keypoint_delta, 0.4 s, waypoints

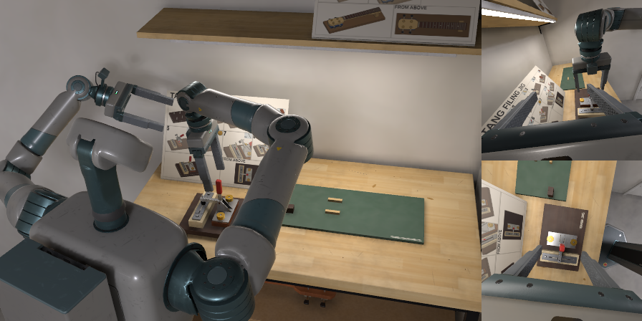R -131 953 1360, 14 99 -4, -27 0 -96, 100. L -274 810 1496, 94 34 -8, -11 8 -99, 128. Base. Camera 1114, -3 55 83, 100 6 0

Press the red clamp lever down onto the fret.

R490447502498500496501500505 L500500500499500500499500500 B500500500
